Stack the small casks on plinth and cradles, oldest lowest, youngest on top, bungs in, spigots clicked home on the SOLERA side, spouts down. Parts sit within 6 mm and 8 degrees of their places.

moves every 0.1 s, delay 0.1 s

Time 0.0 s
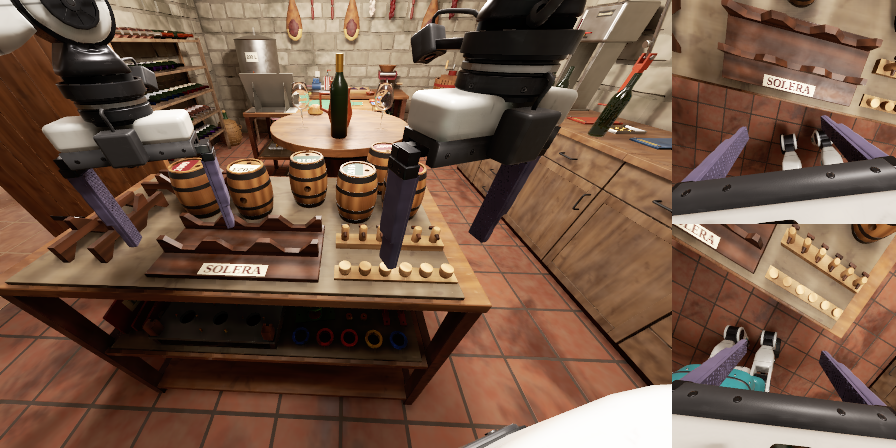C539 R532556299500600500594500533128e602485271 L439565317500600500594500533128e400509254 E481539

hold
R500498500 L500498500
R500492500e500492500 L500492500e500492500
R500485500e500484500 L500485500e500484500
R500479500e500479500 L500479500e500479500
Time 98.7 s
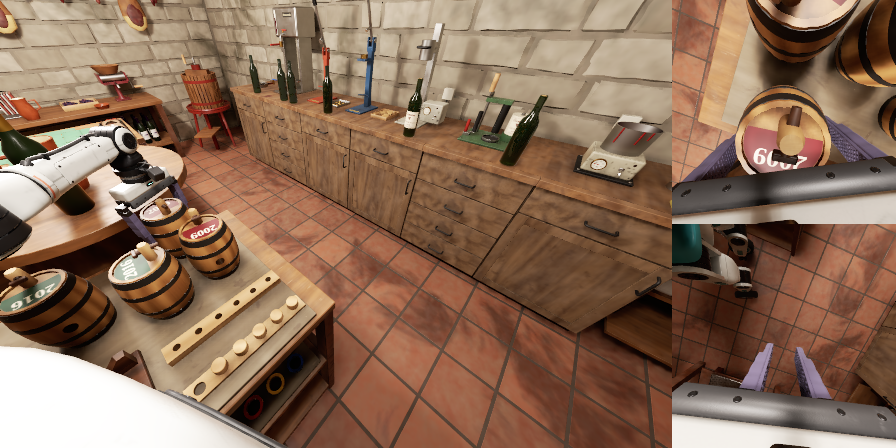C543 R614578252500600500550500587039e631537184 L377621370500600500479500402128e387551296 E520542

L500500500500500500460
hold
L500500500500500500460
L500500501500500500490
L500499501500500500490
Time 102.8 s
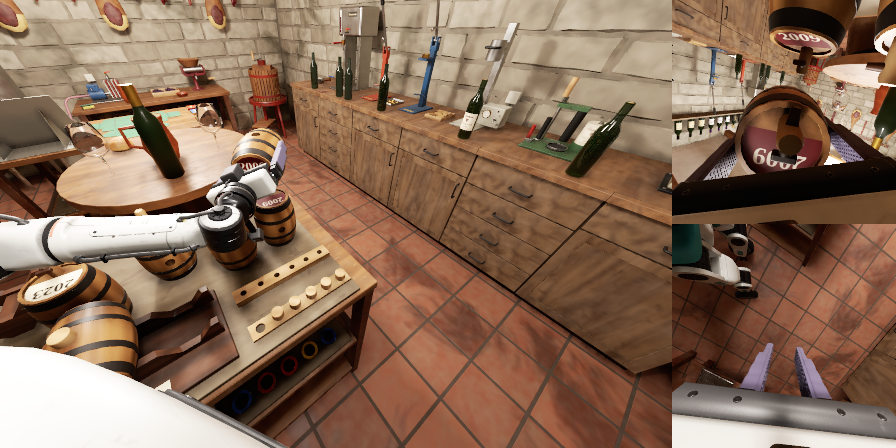C543 R613578253500600500550500587039e632537184 L452566381495500600407536495123e384556291 E520542

B440496577
B440496577
B441495576
L501498500501500500500 B444496573
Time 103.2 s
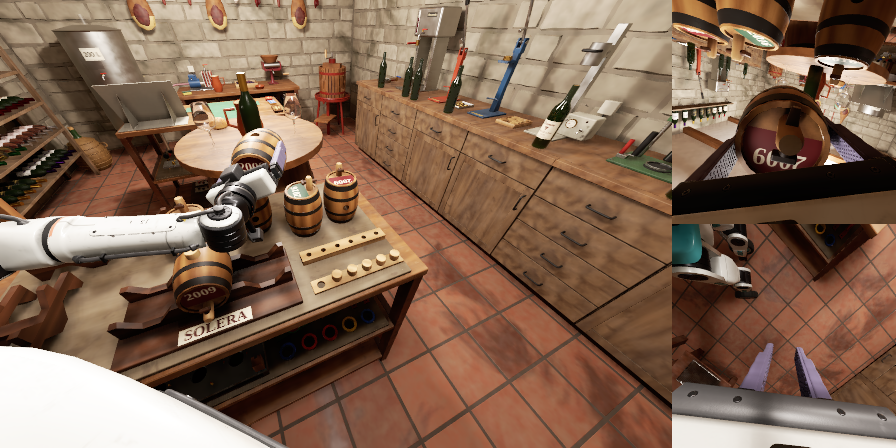C543 R614578253500600500550500587039e632537185 L451567381494500600407536495123e384556291 E520542

B447497568
B452497561
L501499500 B458497553
L503498500 B466498544
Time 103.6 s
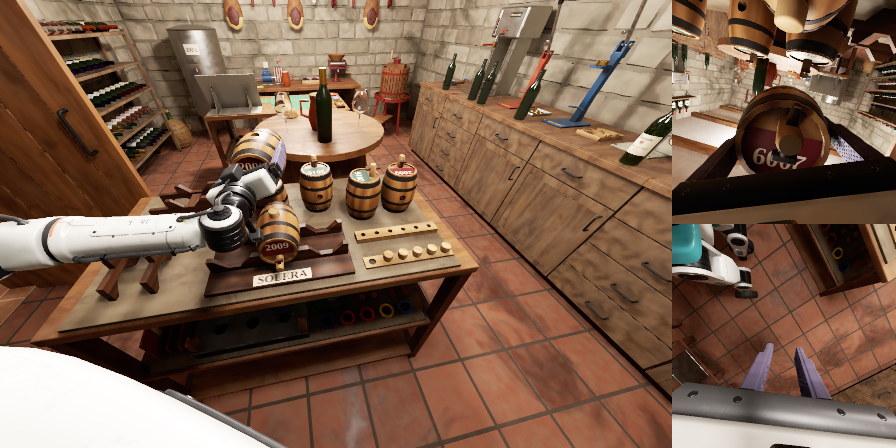C543 R614578253500600500550500587039e632537185 L451567381495500600407536495123e384557291 E520542

B474499534
R501501500 B482500523
L501499501 B491500512
R501500499 L502499501
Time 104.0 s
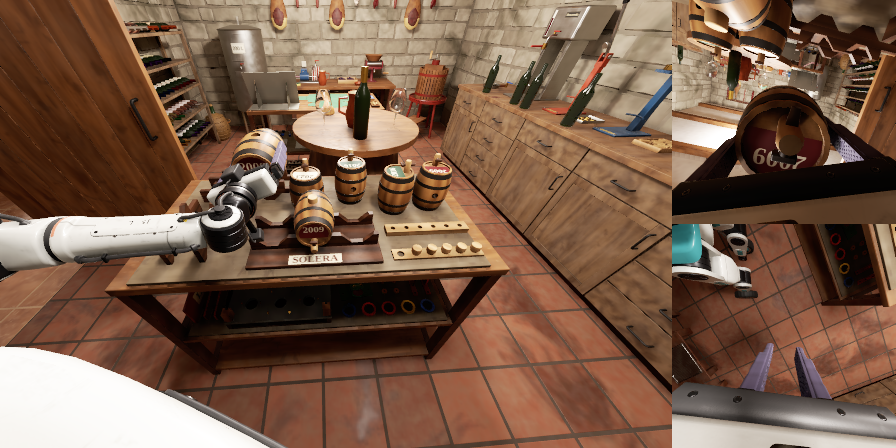C543 R614578253500600500550500587039e632537185 L452566381495500600407536495123e384557292 E520542

hold
hold
hold
hold
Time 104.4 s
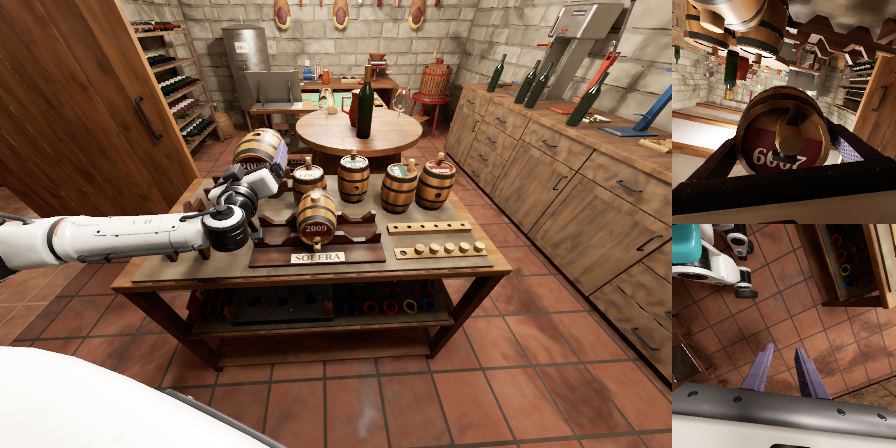C543 R613578252500600500550500587039e631537184 L452567381494500600407536495123e385557292 E520542

hold
L500501500
L500512499
L500526499
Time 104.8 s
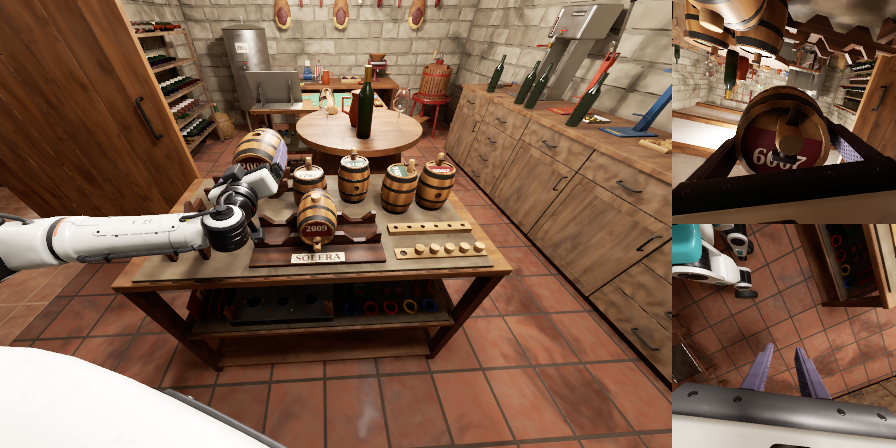C543 R614578253500600500550500587039e631537184 L452567381494500600407536495123e385557292 E520542

L499540499
L499549500
L500552499
L499551499
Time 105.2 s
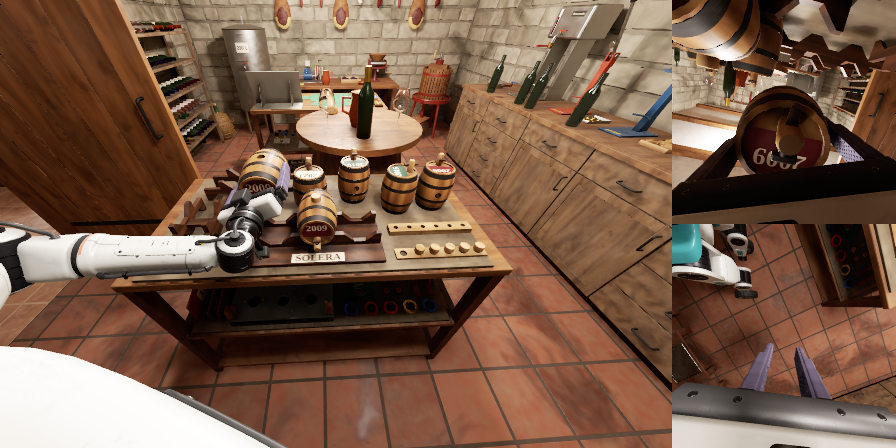C543 R614578253500600500550500587039e632537184 L452583381494499600407536495123e387563292 E520542

L499543499
L500532499e508511503
L500516499
L500503500
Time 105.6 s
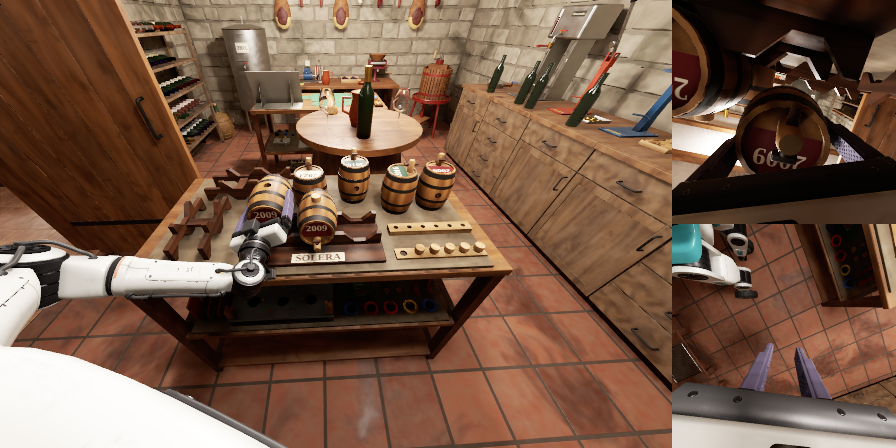C543 R614578253500600500550500587039e632537184 L452603381494500600407536495123e391571292 E520542

hold
hold
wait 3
L500497500
hold
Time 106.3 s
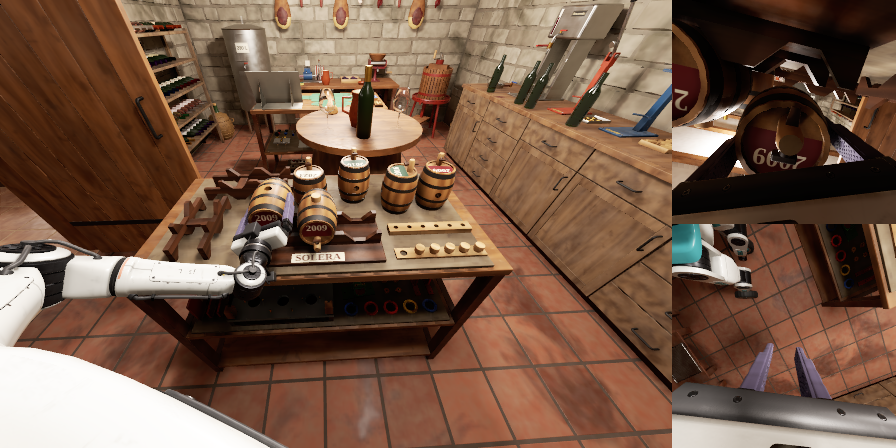C543 R614578253500600500550500587039e632537185 L452604381494500600407536495123e391571293 E520542

hold
hold
L500508499
L500518499501500500500
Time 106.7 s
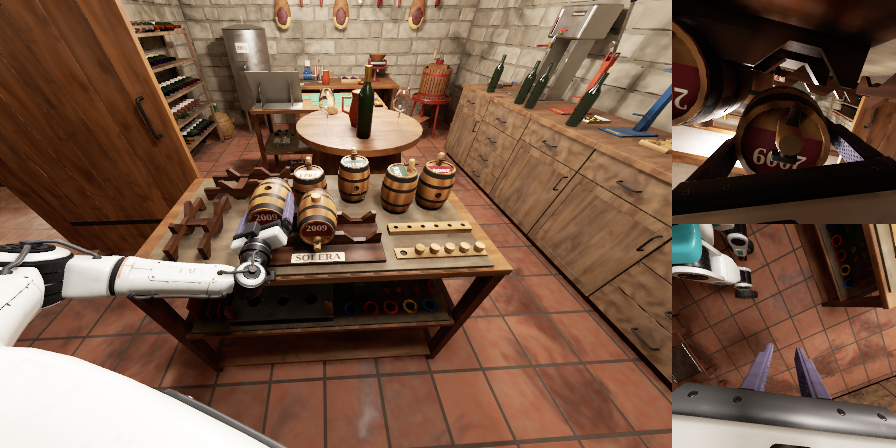C543 R614578253500600500550500587039e632537185 L451603381494500600407536495123e391571293 E520542

L501521499
L500518500
L500514499
L500510499
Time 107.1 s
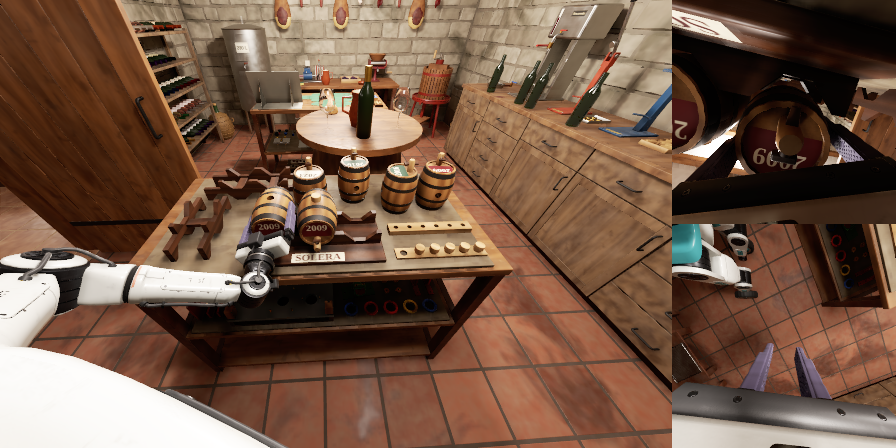C543 R614578253500600500550500587039e631537185 L451613381494500600407536495123e393575293 E520542

L500505500
L500501500
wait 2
L501500499500500500510
hold
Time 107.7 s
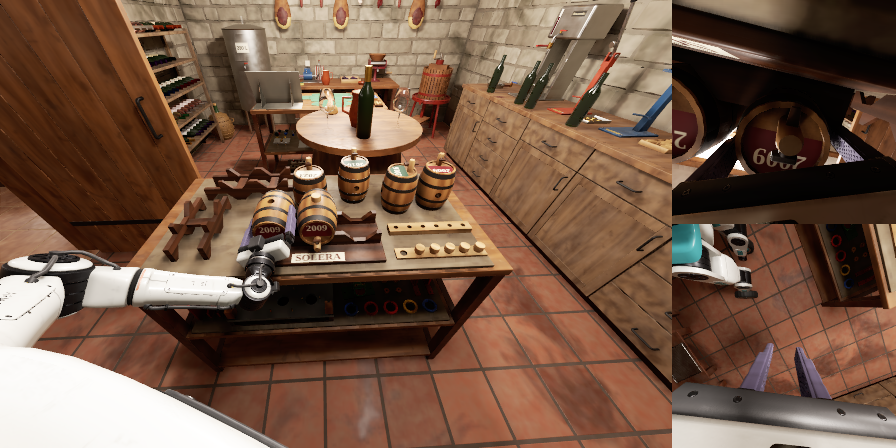C543 R614578253500600500550500587039e632537185 L451615381494500600407536495123e394576293 E520542

hold
hold
R500504509 L498498497
R500510525501502500500 L496492493
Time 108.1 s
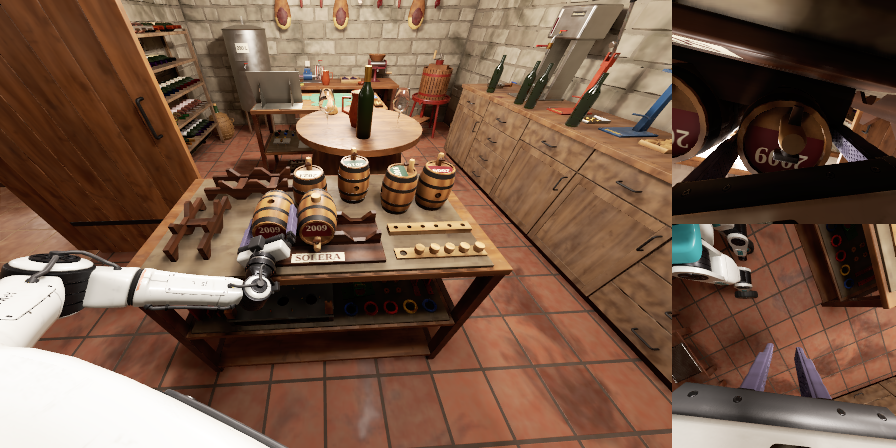C543 R614578253500600500550500587039e631537185 L452615381494499600407536495128e395576293 E520542

R499517541505506501500 L493483486
R499522554509511501500 L490473478
R499525562512515502500 L488464471
R499525565515518503500e501497525 L486457467499500499500
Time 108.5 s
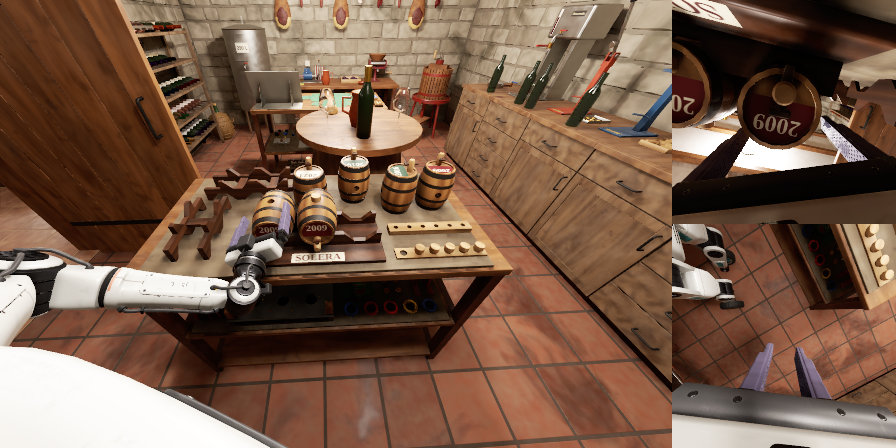C543 R613586272499600508560494580039e633535194 L448605373494500600407536495128e389572290 E520542

R499525564516518504500 L488458478493499493500
R499523563516518504500 L495465498484498485500
R500523563515517506500 L501473507478497479500
R500523563515517507500 L500479499476495477500
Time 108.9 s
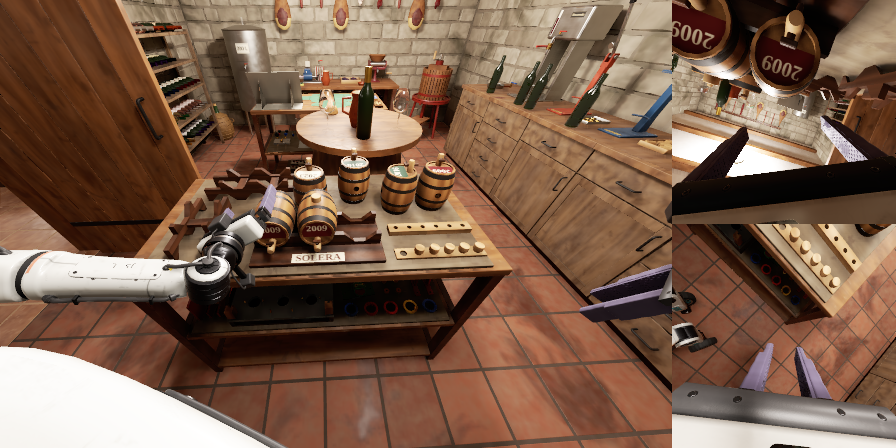C543 R613597300498596529579484558039e633535206 L445589367494518598414549486128e379559284 E520542

R499523562515517507500e496508529 L496485487475493478500
R498522563516517508500e495510529 L492492475475490478500
R499523565516516510500 L490498469474488479500
R499523565516516511500 L489501466473486480500
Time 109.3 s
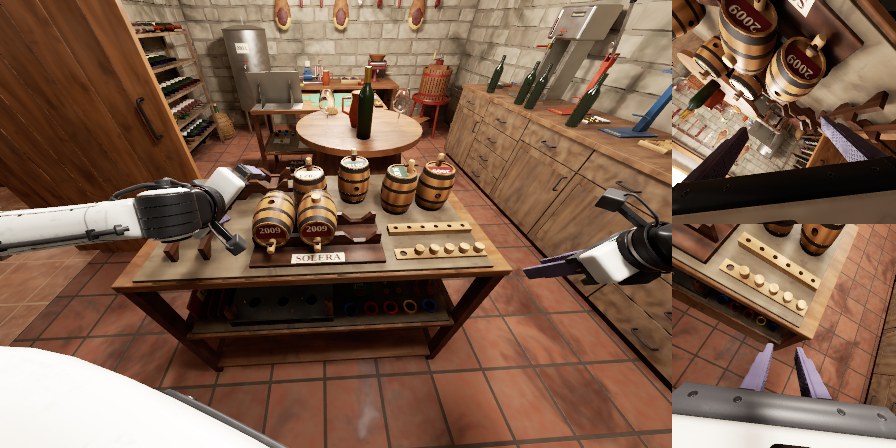C543 R612608327497587549593485533039e631539220 L442584360494554584438564455128e375548281 E520542

R500523564515515511500e487520535 L489501465473484481500
R499522564514514511500e482521539 L489499465473483483500
R499521560512511509500e479523537 L489498464472481485500
R500519550509507506500e477522536 L489498464472479487500
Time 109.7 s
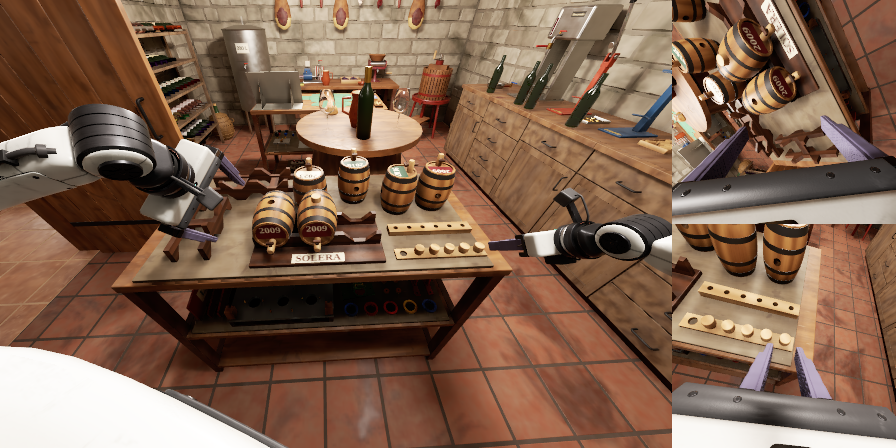C543 R611618355495575566599497511039e625548236 L438583344497583555470552420128e373543277 E520542

R501514536505504503500 L489497463472479490500
R500505518 L489495462472478492500
L489495462474479495500
L488494464480484498500
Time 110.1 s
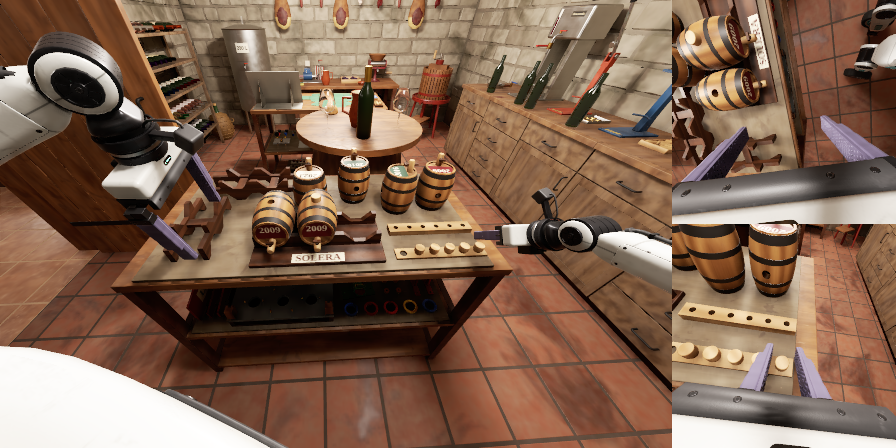C543 R611623367496571570600500506039e617555248 L433580328500599516504516401128e375542280 E520542

L490495470487489499500
L494498484493494500500
hold
L500501500
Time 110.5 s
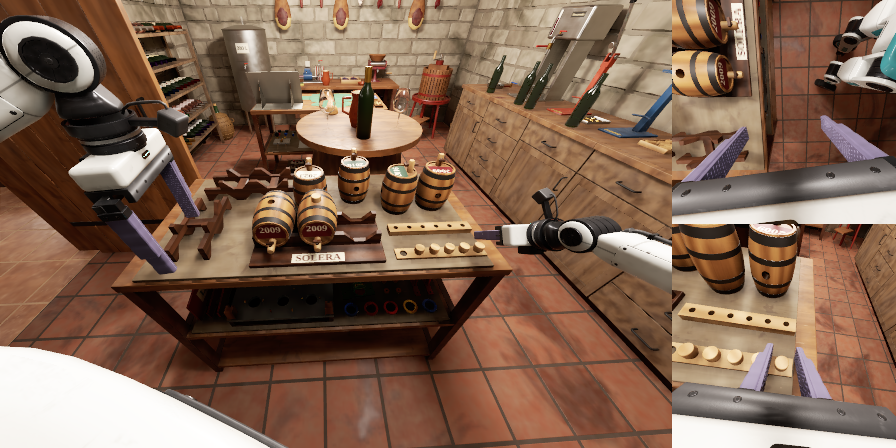C543 R611623368496571571600500506039e617555248 L430578318500600501518501402128e374542279 E520542

hold
L500500500
R500501500
R501507500
R500514500
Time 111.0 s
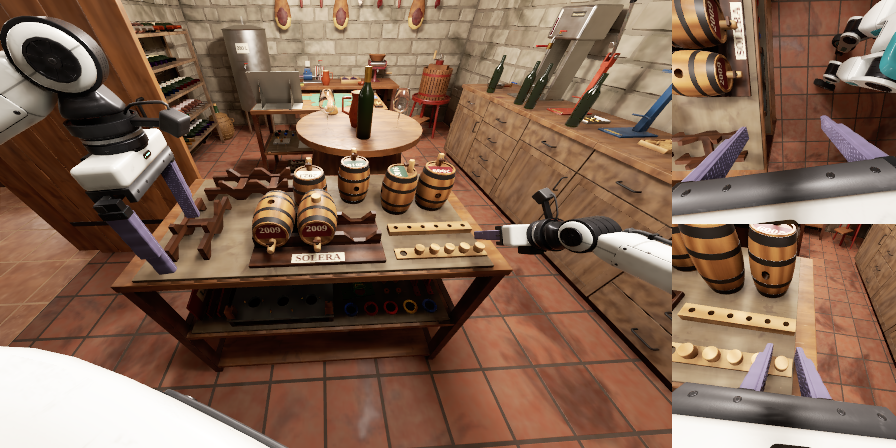C543 R611623367496571571600500506039e617555248 L430578318500600500518500402128e374542279 E520542

R499518500
R500518500
R500515500
R501512500
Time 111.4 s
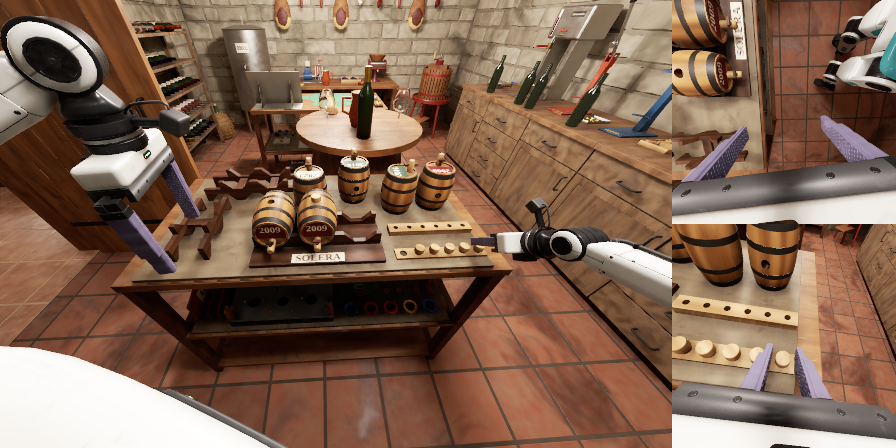C543 R611630367496571571600500506039e615559248 L430578318500600500518500402128e374542279 E520542

R500508500
hold
hold
R500500500500500500462
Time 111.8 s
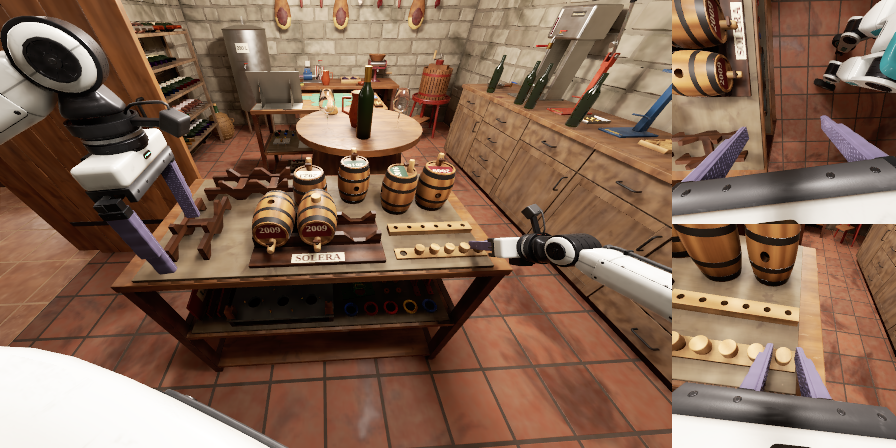C543 R611633367496571571600500506039e614561249 L430578318500600500518500402128e374542279 E520542

hold
hold
hold
R500499500
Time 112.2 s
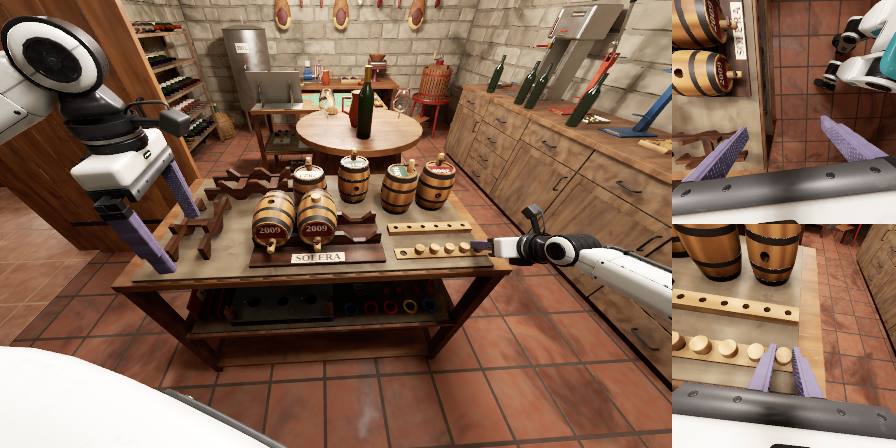C543 R611633368496571571600500506027e614561249 L430578318500600500518500402128e374542279 E520542

R500493500
R500485500
R493475498
R483466495500501500500e510475495
